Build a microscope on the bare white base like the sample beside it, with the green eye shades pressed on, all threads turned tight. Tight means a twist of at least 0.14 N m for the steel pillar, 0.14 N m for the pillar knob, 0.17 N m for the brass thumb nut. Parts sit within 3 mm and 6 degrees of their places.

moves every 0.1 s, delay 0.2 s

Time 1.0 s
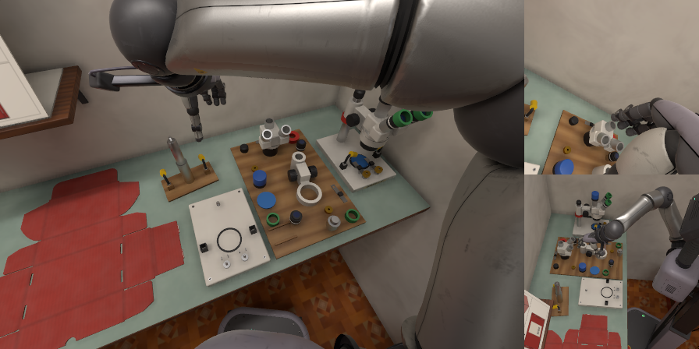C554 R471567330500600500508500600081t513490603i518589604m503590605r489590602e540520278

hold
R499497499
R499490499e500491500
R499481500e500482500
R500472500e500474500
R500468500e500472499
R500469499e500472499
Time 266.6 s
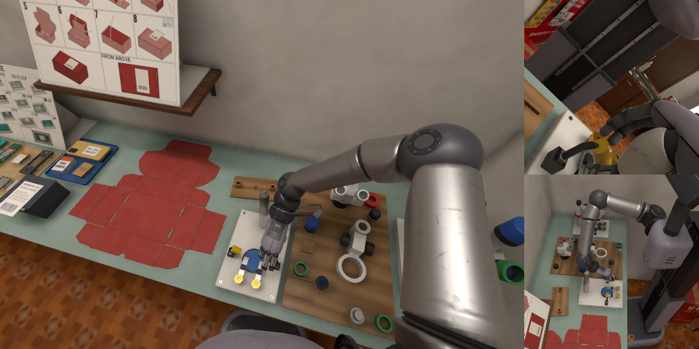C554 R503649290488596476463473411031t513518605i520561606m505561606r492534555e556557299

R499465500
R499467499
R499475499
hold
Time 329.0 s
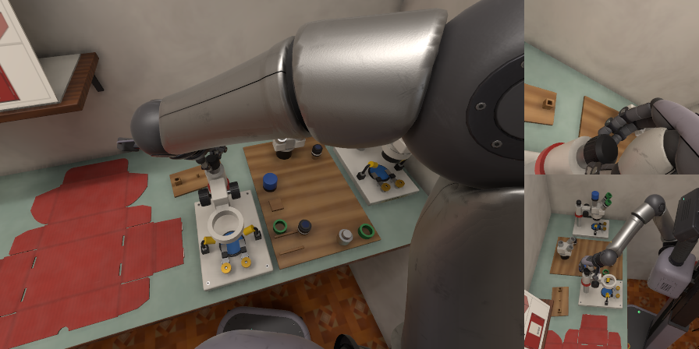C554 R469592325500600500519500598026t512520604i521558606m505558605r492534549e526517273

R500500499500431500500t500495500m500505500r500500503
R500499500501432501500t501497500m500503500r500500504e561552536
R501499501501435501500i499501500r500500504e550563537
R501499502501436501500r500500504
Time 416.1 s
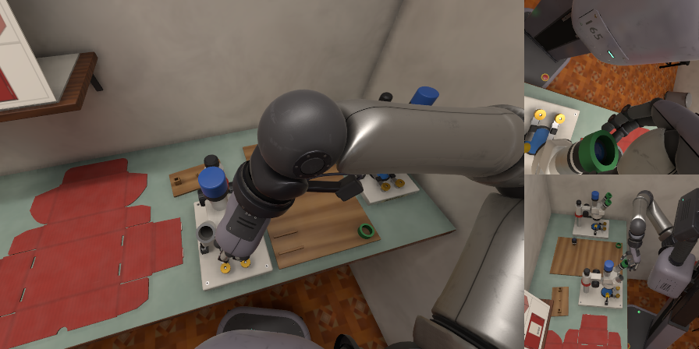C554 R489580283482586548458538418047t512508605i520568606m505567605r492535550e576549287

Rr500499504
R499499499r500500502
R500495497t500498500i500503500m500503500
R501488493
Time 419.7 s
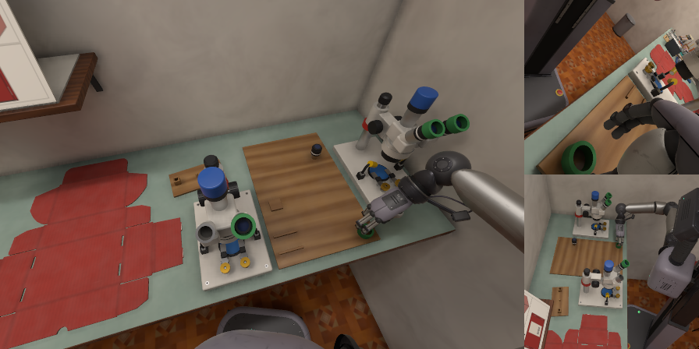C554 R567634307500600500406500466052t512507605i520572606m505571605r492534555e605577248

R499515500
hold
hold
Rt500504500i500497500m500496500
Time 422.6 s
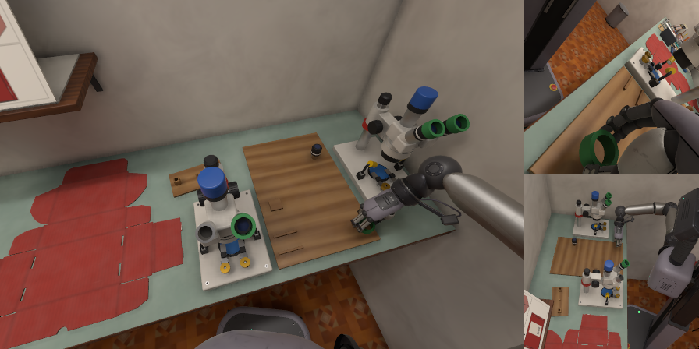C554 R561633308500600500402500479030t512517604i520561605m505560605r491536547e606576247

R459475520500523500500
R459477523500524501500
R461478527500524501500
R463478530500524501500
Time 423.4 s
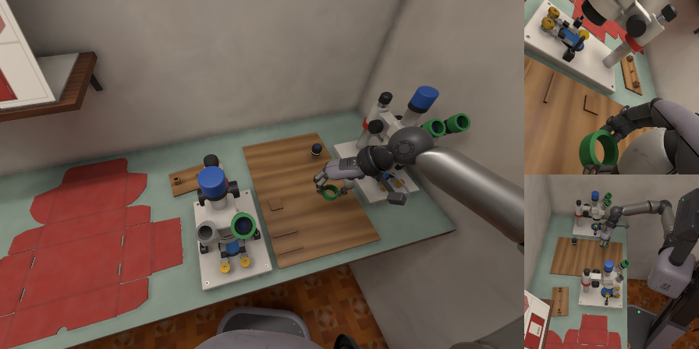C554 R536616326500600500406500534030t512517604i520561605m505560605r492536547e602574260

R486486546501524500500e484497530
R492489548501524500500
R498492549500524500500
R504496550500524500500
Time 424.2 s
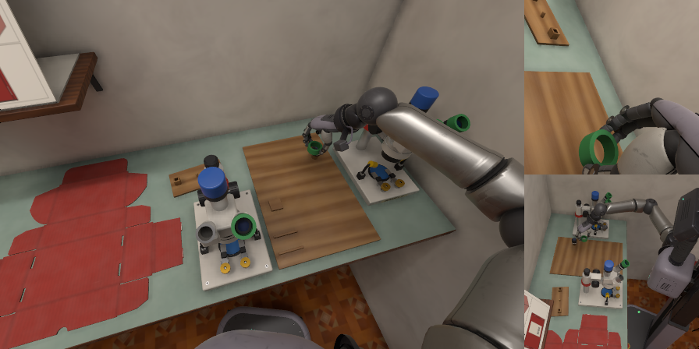C554 R534612358500600499439500579030t513517605i520561605m505559605r491537547e590571279

R519528534501523500500
R515531525501522500500
R510530515500518499500
R505523507500513499500
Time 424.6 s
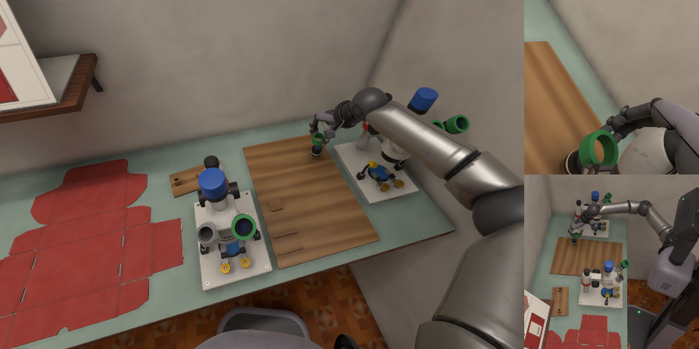C554 R540620371499600500462500592030t513517605i520561605m505559605r491537547e585574284

R501513502
R500505500
hold
hold
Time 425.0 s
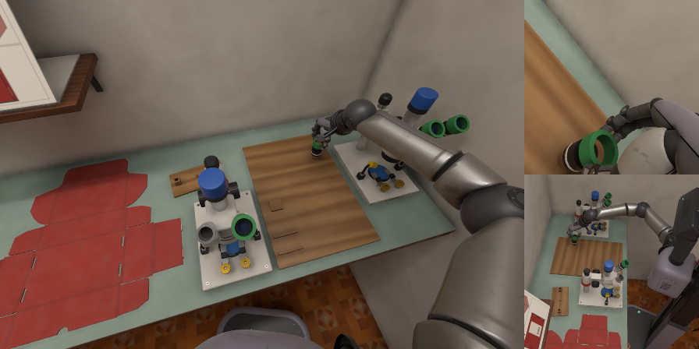C554 R541626373500600500473500596030t513517605i520561605m505559605r491537547e584575285

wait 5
R499500500t503531489i498483496m499486495
R499501502t504539482i497478493m499481492
R499503502t505540482
R499505501501500500500t505540481i496477492m500480491
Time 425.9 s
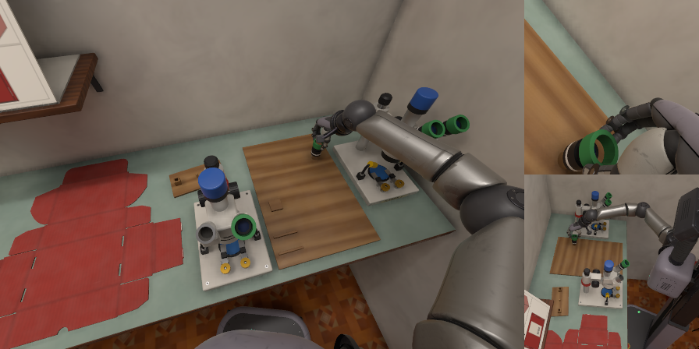C554 R541627373500600500473500596029t513518604i521560606m505559605r491537547e584575285

R498506500m500479491
R499507499
R499506499
R499506499t504538483i498478493m498480492e500506500
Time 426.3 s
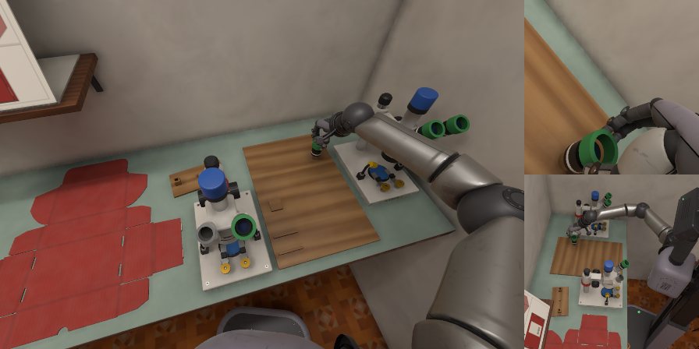C554 R541629374500600501473499596029t513518604i519561606m506559605r491537547e583576286

R499507499t503531489i499482495m498484494r500500499
R499509500t503530489
R499511499t503532488i498481495
R499514499t503536485i497480494m500482493
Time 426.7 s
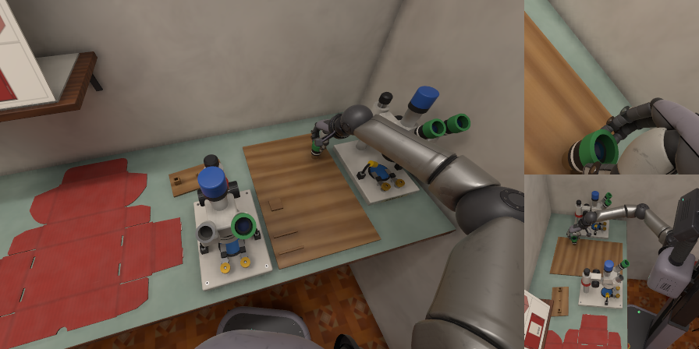C554 R541630374500600501473499596029t513518605i521560606m504559605r491537546e583577286

R500517500t504539483i497478493m500481492
R500520500t505540481i497477492m500480491
R500520500i496477492
hold
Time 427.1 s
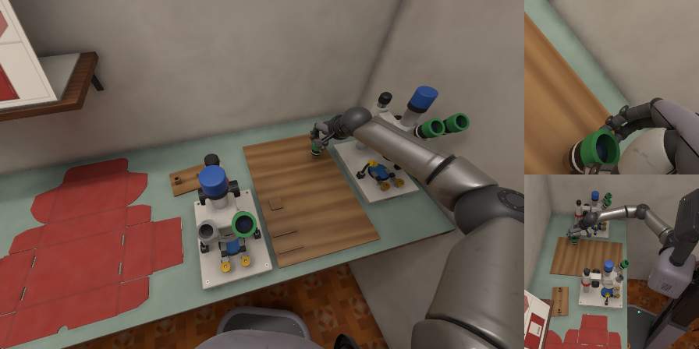C554 R541631375500600503473497596028t513518604i522559605m505559605r492536546e583577287

hold
hold
R501521499
R501523499
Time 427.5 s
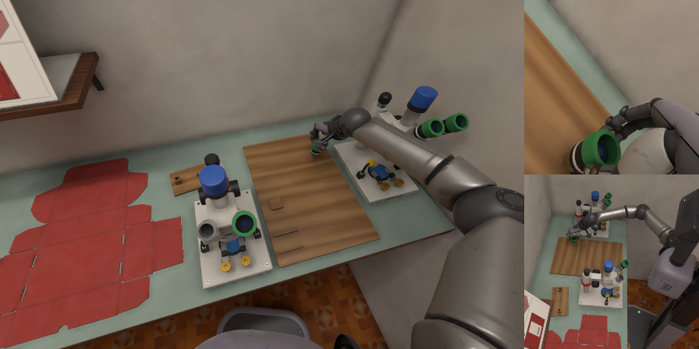C554 R541631375499600503473497596029t512518604i521559605m504558604r492536546e583577288

R501525499
R501526499
hold
hold
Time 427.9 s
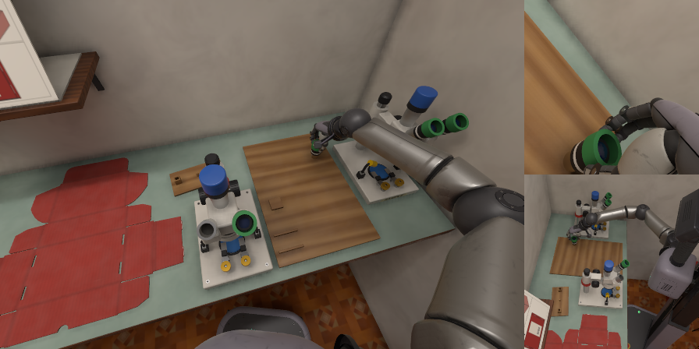C554 R541632376499600504473496596028t512517604i521559605m504558604r492536546e583578288

R501521499
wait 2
R501513499t505537485i497482494m500484495
R501505499t504533488i497484495m500486496
R501497499t504530490i497485496m501488497
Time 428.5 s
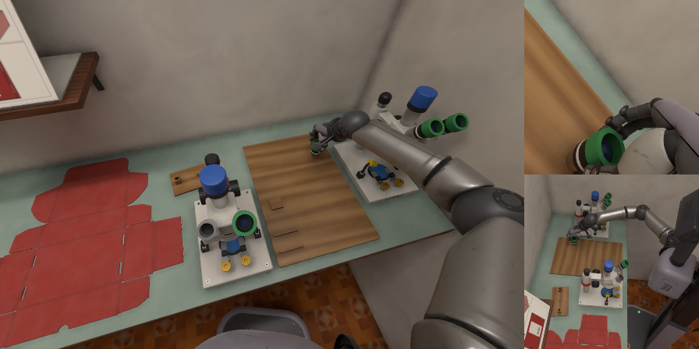C554 R541632376499600503473497596028t512517604i521558605m504558603r492536546e583578288

R501489499t503528492i497486497e501496500
R500482499t503526493i497487497m501489497e502495498
R499477499t502522494i497488497m500490497
R499482498
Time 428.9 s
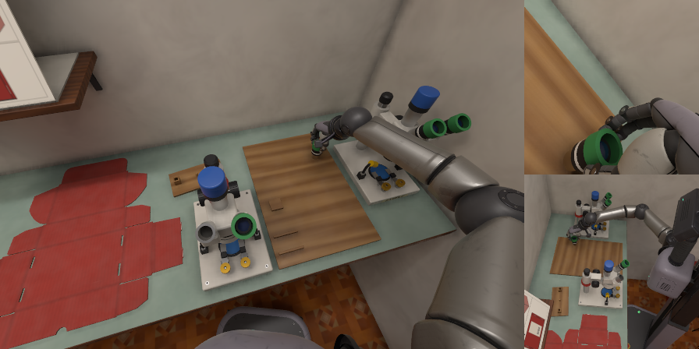C554 R541630374500600501473499596029t512517605i521559606m505559605r492536546e583577285

R499489499t502522494i498488497
hold
hold
hold
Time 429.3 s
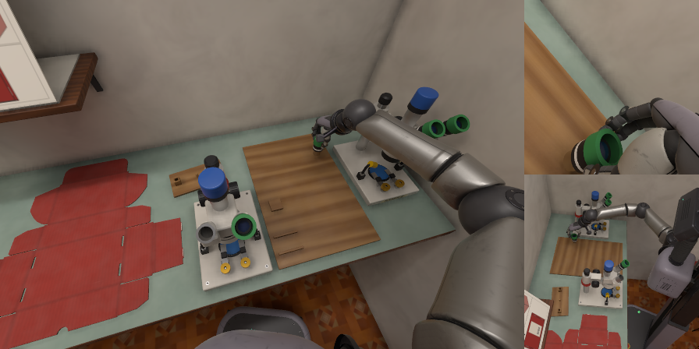C554 R541626374500600501473499596030t512517604i521560606m504559605r492536546e584575285

hold
R497487497499495499500
R496474494499489498500
R493462488498483496500
R490457481498479495500
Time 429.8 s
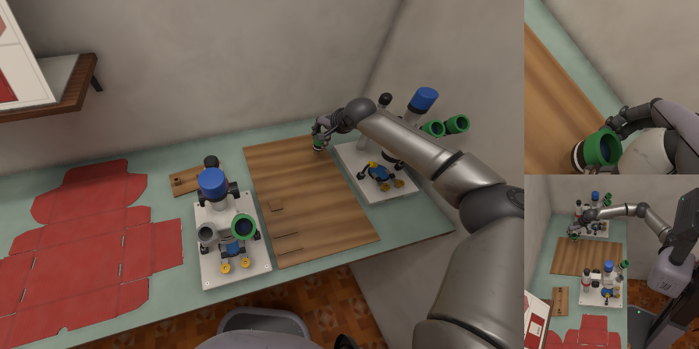C554 R541623373501600500468500595030t512517604i521559606m504559605r492536546e584574285

R486455474498478495500e506485493
R484456469498477495500e507488492
R483459466499477495500
R482461464499477495500
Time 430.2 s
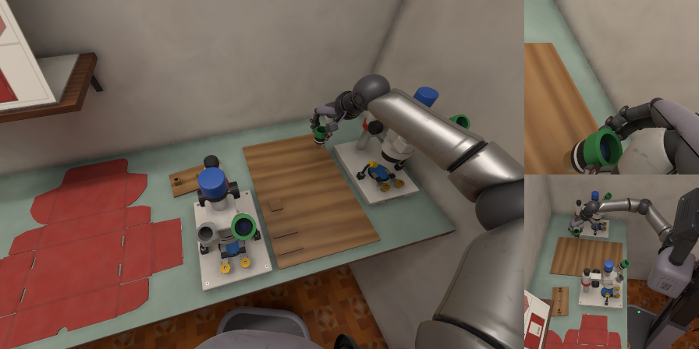C554 R538608366507600499446505584030t512517604i521559606m504559605r492536546e586568283

R481464462499477495500
R480465461499477495500
R479467460500477495500
R479468459500477495500e502490495
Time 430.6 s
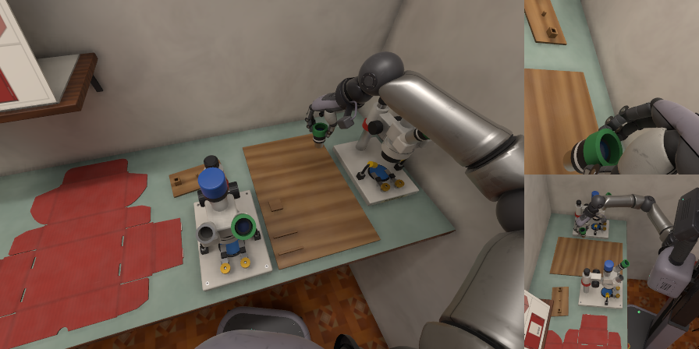C554 R532596353513599501425509566030t512517604i521559606m504559605r492536546e588564280

R479469458500477495500
R479470458500477495500
R478470458501477495500
R478472457501477495500
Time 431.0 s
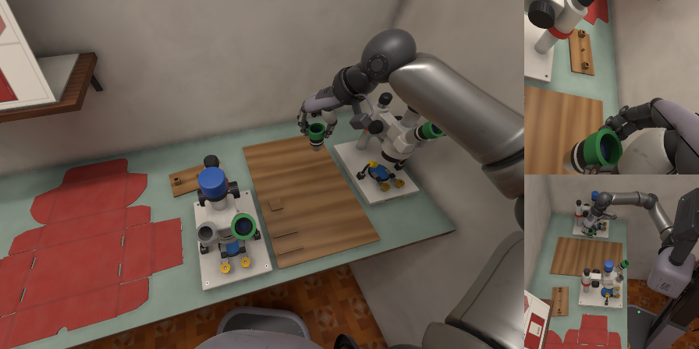C554 R525585339518598506411514544030t512517604i521559606m504559605r492536546e589560279

R477472457502477495500e497490500
R477473456502477495500
R477474456502476495500
R477475456503476496500
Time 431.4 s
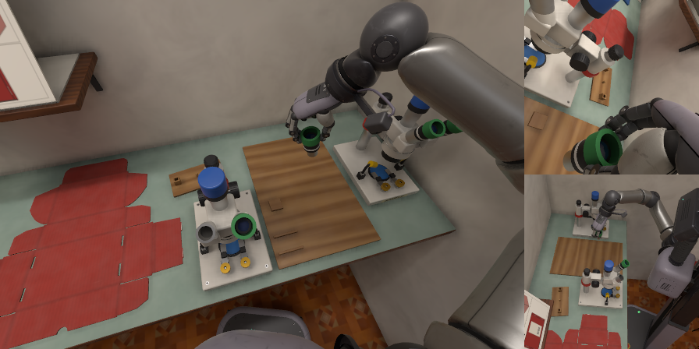C554 R518575325521597514403518518030t512517604i521559606m504559605r492536546e588556278

R477476455503477496500
R476476455503477496500
R476477455503477496500e488486506
R475478455503477497500
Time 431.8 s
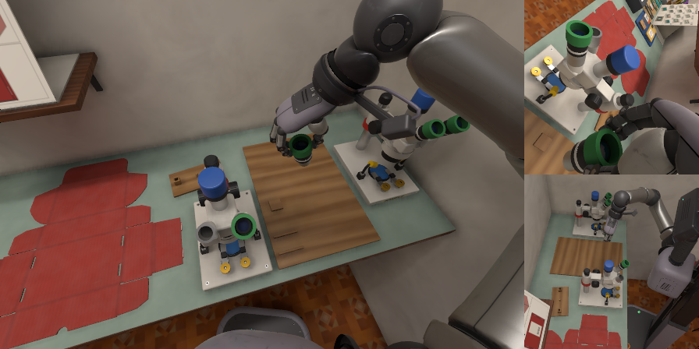C554 R511567310521595523403523492030t512517604i521559606m504559605r492536546e585550278

R475480455504477497500
R474481455504477497500
R474482455504477497500
R473483455504477498500e477483508
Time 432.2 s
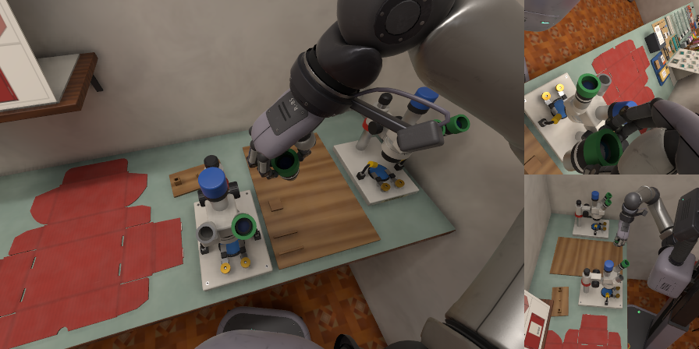C554 R503560295517593533410528467030t512517604i521560606m504559605r492536546e580545280

R471486455504477498500e475484509
R470490456504477499500e472484509
R468497458505477499500e470484509
R466504461505478499500t502521495m500489496e468487511
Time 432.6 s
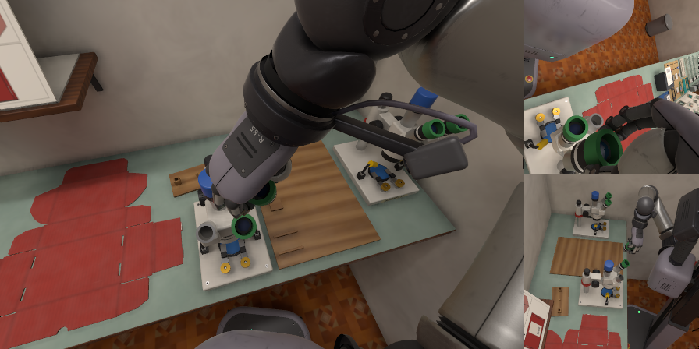C554 R493555280509591541422532446030t512517604i521560606m504559605r492536546e572538283

R467516471505478500500e470494513
R470526484504479500500e474503515
R476535498504479500500e481514518
R482539508504479500500
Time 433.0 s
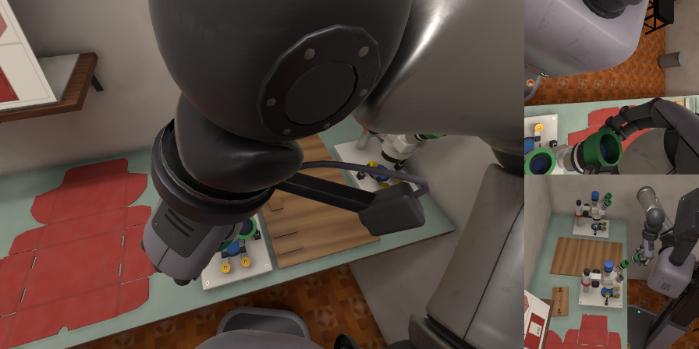C554 R482559270498588548439536430030t512517605i521559606m504559605r492536546e562536287

R488535513504482501500
R492527512503487501500
R496516507502492501500
hold
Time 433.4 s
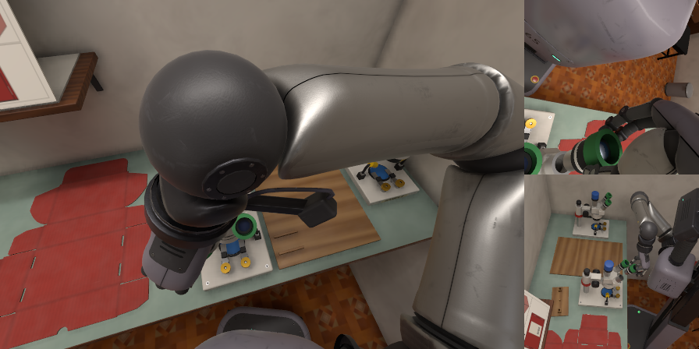C554 R477571273487586550455539420030t512517605i521559606m504558605r492536546e558542292

hold
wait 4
R500500501
hold
hold
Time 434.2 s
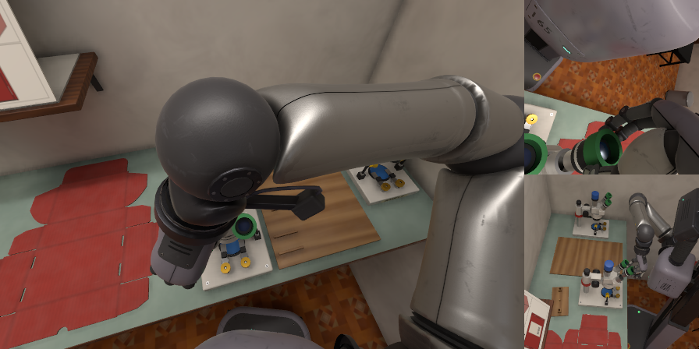C554 R477573274484585550458540419030t512517605i521559606m504558605r492536546e559544293

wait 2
R498500499499499501500
R497502500498499502500
R496506502498499502500
R496510504
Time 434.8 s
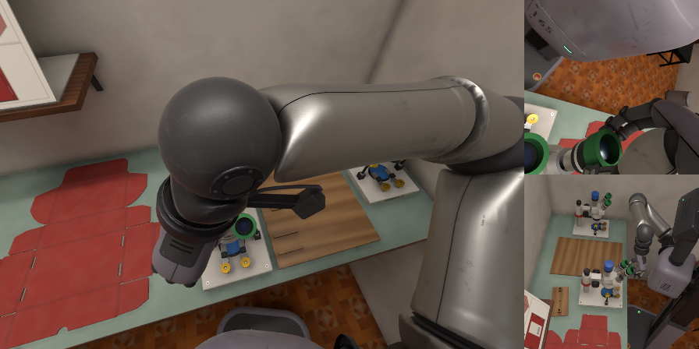C554 R477573274484586549458539418030t512517605i521559606m504558605r492536546e559545293

R497510505
R498508504
R498506503
R499504502
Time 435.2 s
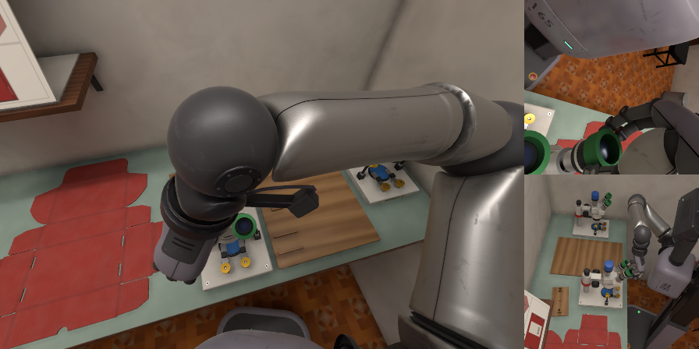C554 R476576275482586548458537417030t512517605i521559606m504558605r492536546e559546294

R499503501
R499501501
hold
hold
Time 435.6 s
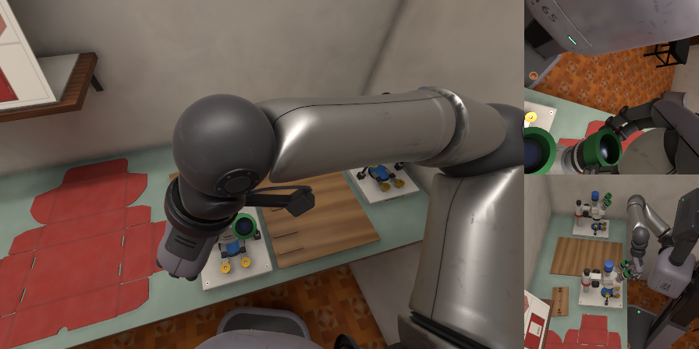C554 R475578276482586548458537417030t512517605i521559606m504558605r492536546e559547294

hold
R499504502
R498509505e499509504
R497512506e500511505
